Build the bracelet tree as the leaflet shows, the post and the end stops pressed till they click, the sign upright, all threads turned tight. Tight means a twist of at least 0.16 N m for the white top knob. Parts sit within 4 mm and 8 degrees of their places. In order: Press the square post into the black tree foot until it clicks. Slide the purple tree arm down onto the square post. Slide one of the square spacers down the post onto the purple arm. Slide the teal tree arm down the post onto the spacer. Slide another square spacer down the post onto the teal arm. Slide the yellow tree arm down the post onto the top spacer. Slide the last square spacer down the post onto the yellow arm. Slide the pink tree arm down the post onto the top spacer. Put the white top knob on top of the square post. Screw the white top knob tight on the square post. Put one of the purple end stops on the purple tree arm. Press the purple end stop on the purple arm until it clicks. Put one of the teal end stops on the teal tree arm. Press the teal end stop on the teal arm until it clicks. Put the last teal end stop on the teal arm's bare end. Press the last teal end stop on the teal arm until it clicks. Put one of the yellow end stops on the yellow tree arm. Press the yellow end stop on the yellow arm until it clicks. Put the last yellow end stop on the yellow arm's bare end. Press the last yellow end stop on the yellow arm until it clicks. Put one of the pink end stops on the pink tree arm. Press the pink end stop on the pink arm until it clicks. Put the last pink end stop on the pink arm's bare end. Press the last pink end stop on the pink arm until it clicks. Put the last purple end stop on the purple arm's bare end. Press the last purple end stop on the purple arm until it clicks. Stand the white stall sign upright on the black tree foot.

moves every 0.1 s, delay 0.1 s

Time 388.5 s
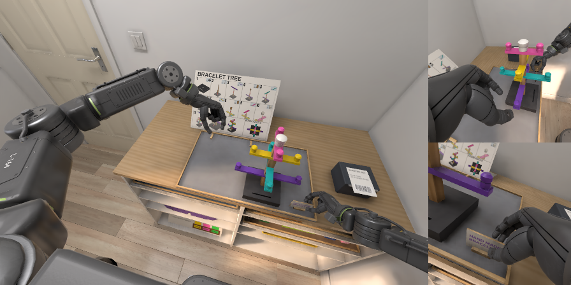C547 R585649315461590518528493596013t513526605i520552605m506552605r492534556l482533551e625567231 L501588351521587455410500457019t513482605i513439605m505463562r492466555l482467550e413558314

Rt500505500i500494500m500495500
Rt500505500i500494500m500495500
Rt500505500i500494500m500495500
Rt500505500i500495500m500495500
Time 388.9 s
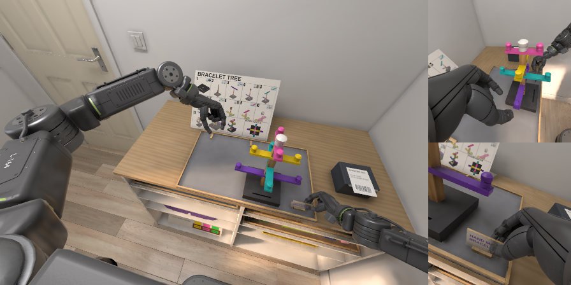C547 R585649315461591518528493596002t513531605i520546606m506547605r492534556l482533551e625567231 L501588351521587455410500457019t513482605i513439605m505463562r492466555l482467550e413558314

Rt500503499i499498499m500499499
Rt501510496i498495498m499497498r500500498l500500498
Rt502516493i498492496m499494496l501500498
Rt502519491i498493496m499493496r500500497
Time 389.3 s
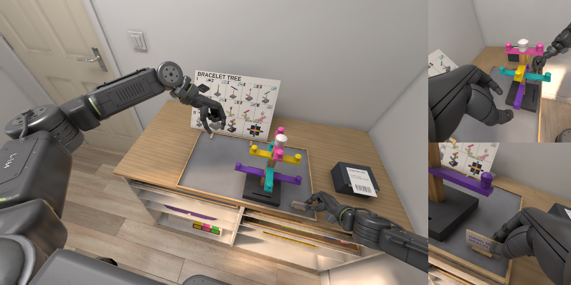C547 R585649315461590518528493596000t513532605i520543606m505544605r492534554l482533549e625567231 L501588351521587455410500457019t513482605i513439605m505463562r492466555l482467550e413558314

Rt502520492i498492497m500492497l501500498
Ri498492496r500500498
R500498499m499493497r500500498l500500498
R500493499r500500498l500500498
